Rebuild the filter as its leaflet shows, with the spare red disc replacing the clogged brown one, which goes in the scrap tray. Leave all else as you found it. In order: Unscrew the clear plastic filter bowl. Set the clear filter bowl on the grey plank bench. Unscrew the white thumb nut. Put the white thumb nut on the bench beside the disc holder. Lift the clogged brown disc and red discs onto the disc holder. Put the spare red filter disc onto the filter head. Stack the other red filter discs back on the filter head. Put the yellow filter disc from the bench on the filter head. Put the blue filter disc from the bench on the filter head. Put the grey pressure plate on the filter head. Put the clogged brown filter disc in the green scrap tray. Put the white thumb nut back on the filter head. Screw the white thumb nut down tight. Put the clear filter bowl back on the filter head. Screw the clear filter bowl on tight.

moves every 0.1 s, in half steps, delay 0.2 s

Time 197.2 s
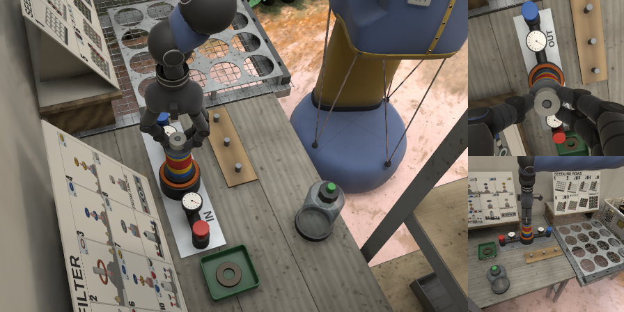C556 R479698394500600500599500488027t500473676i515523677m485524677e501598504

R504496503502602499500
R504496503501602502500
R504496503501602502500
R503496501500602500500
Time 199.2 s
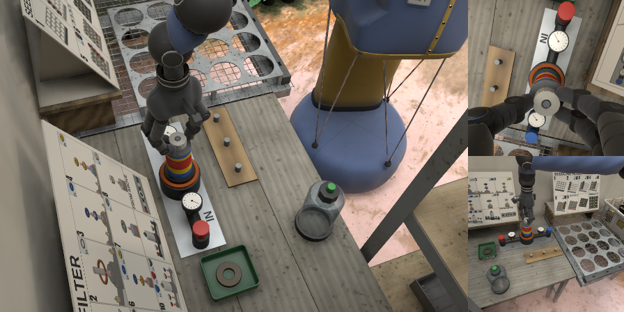C556 R480698394500600501416501446029t500472677i515524677m485523677e496605503

R501496502500414500500t500495499i500507500m500507500
R504494503500400500500t500494500i500507501m500507501
R504496503500398500500m500506501
R502496504500398500500t500498500i500503500
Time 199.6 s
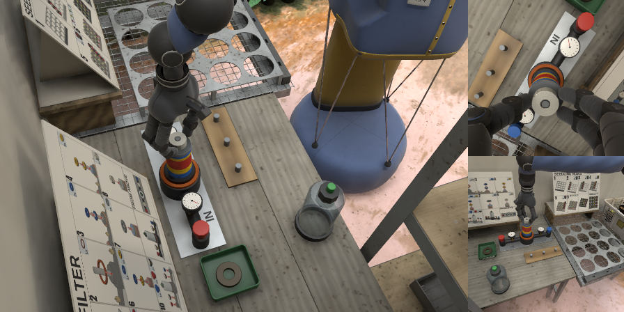C556 R479698394500600501449500414039t500467676i515529678m485529677e499602504

R504496503499400498500i500502500
R503496501497398499500
R501496502498396501500
R502494504498394501500
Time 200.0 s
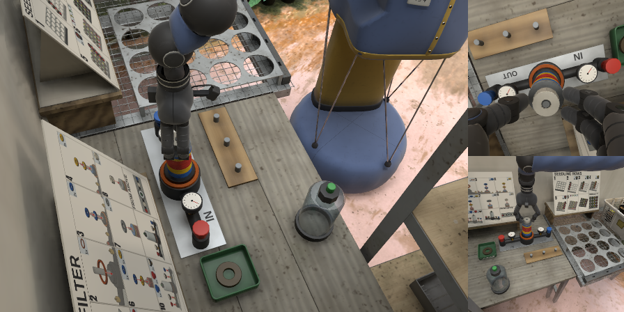C556 R480698394501600501521500402046t500464677i515533678m485533678e503596503

R504496503500394500500
R501496502500394500500
R501496502498394501500
R502496504497394499500
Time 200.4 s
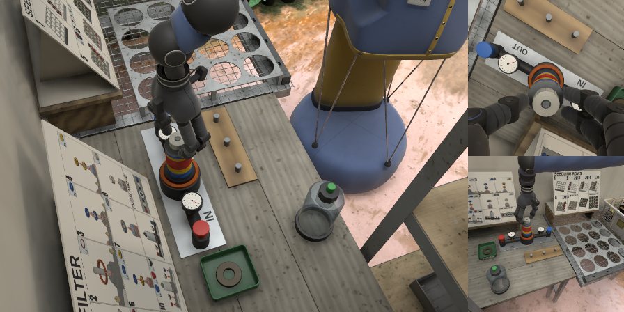C556 R480698394500600500584500445047t500464676i515534678m485534678e510589502

R502496504498394501500
R504496503500394500500
R503496501500394500500
R503496501498394501500
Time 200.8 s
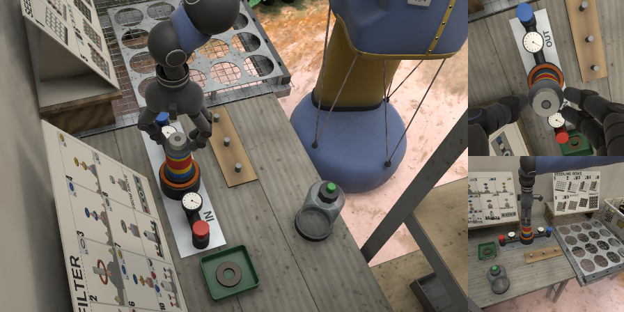C556 R480698394500600500598500521047t500464676i515534678m485534678e518583501

R502496504497394499500
R503494505497396499500e526486485
R502496504498402501500e510498488
R501496502498404501500e497506490
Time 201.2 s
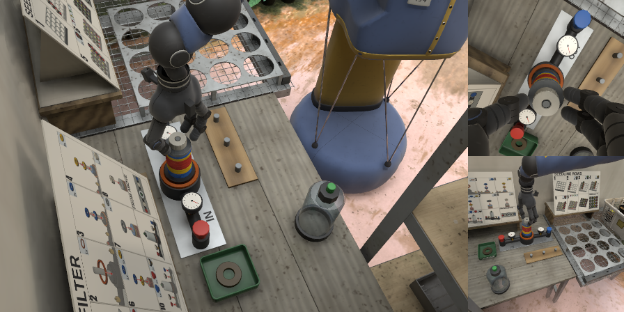C556 R480698395500600500555500584047t500464676i515534678m485534678e527577499

R501496502499404498500e494510492
R501496502499404498500e494508492
R503496501498404501500e494508492
R504496503498412501500e494508492
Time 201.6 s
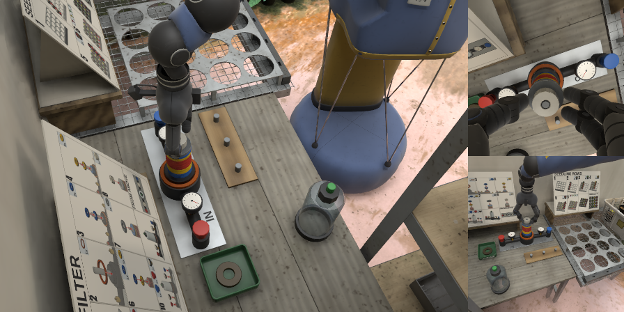C556 R480698395501600500486500599047t500464676i515534678m485534678e527577498

R504496503500446500500
hold
hold
hold
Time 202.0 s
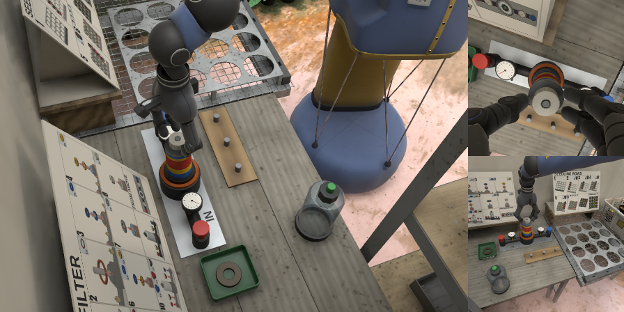C556 R480698394500600500440500580047t500464676i515534678m485534678e528577498

R501496502500502500500t500505500i500495500m500495500e483514497
R502496504500504500500t500512500i500488500m500488500e477518498
R500496504500506500500t500512500i500488500e477518498
R501496502500512500500t500502500i500499500m500499500e479518498
